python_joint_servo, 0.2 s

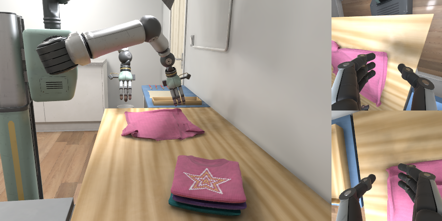R joints 109 -4 -115 70 -60 9 -88, 658 82 81, 34 10 -94, -22 -96 -18, 52, tips 0 -35 145, 23 34 147, 0 34 146, -23 34 147. L joints 93 66 -86 130 -77 19 56, 390 199 80, -8 -36 -93, 20 91 -37, 52, tips 0 35 145, 23 -34 147, 0 -34 147, -23 -34 147. Torso joints 619. Base. Camera 104 -1183 398, 34 90 -27, 94 -35 3
right.servo_j([1.908, -0.067, -2.013, 1.227, -1.051, 0.155, -1.528])
right.gripper.move(0.052)
right.move_thumb(0.000, -0.035, 0.145)
right.move_index(0.023, 0.034, 0.147)
right.move_middle(0.000, 0.034, 0.146)
right.move_ring(-0.023, 0.034, 0.147)
left.servo_j([1.626, 1.148, -1.494, 2.273, -1.339, 0.324, 0.970])
left.gripper.move(0.052)
left.move_thumb(0.000, 0.035, 0.145)
left.move_index(0.023, -0.034, 0.147)
left.move_middle(0.000, -0.034, 0.147)
left.move_ring(-0.023, -0.034, 0.147)
torso.move(0.619)
base.move(0.000, 0.000, 0.000)

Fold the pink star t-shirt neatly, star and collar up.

right.servo_j([1.908, -0.059, -2.012, 1.240, -1.051, 0.150, -1.526])
right.gripper.move(0.053)
right.move_thumb(0.000, -0.036, 0.145)
right.move_index(0.023, 0.035, 0.147)
right.move_middle(0.000, 0.035, 0.146)
right.move_ring(-0.023, 0.035, 0.147)
left.servo_j([1.625, 1.145, -1.493, 2.276, -1.338, 0.323, 0.975])
left.gripper.move(0.053)
left.move_thumb(0.000, 0.036, 0.145)
left.move_index(0.023, -0.035, 0.147)
left.move_middle(0.000, -0.035, 0.147)
left.move_ring(-0.023, -0.034, 0.146)
